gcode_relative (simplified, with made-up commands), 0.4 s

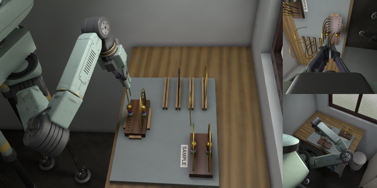R 530 160 227, 23 9 -97, -91 -33 -25, 3. Base. Camera 1046 -574 1126, -36 57 -74, 90 43 -10

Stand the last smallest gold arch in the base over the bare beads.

G91 G1 X0.4 Y-1.5 Z-65.2 A0.0 B0.0 C0.0 S0.0
